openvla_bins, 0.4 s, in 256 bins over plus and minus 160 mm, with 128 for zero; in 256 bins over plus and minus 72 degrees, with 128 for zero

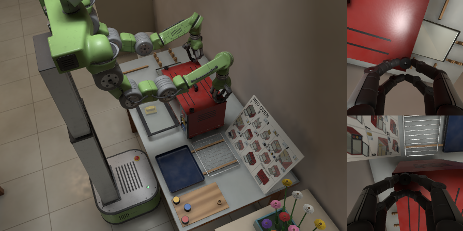R 245 -95 1604, 4 64 77, -94 29 -19, 19, tips 18 -18 146, 18 17 146, -18 7 142, -18 -4 142. L 128 -345 1816, 5 64 77, -60 -60 53, 19, tips 19 17 146, 18 -17 146, -18 -6 142, -18 6 142. Base. Camera 1442, -5 -64 -77

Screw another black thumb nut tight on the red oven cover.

139 128 127 132 182 194 8 128 128 128 128 128 128 128 128 128 128 128 128 130 136 121 132 182 193 8 128 129 129 128 127 129 128 127 129 128 129 129 128 128 128
